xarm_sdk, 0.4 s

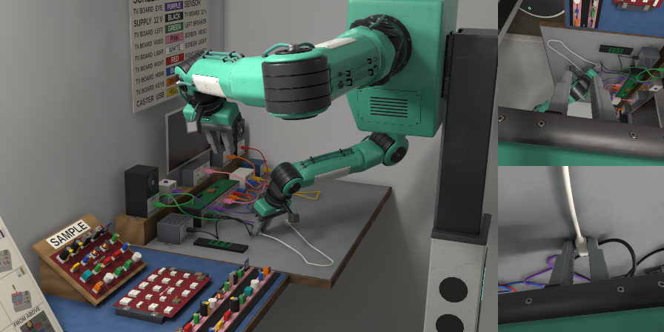R 453 -148 16, 45 -20 -87, 40 92 0, 18. L 372 306 387, -5 -51 -86, 99 -10 0, 24. Base. Camera -227 1705 803, 34 -89 -29, -93 -36 1
right.set_servo_cartesian([453.4, -148.1, 16.0, 180.0, 29.6, 156.4])
right.set_gripper_position(137)
left.set_servo_cartesian([372.4, 306.2, 386.9, 179.7, 30.5, 84.0])
left.set_gripper_position(185)
base.move(0.0, 0.0, 0.0)

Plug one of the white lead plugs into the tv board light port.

right.set_servo_cartesian([453.7, -148.6, 22.4, 179.9, 29.7, 156.4])
right.set_gripper_position(0)
left.set_servo_cartesian([372.5, 306.0, 386.8, 179.7, 30.5, 84.0])
base.move(0.2, 0.0, 0.0)
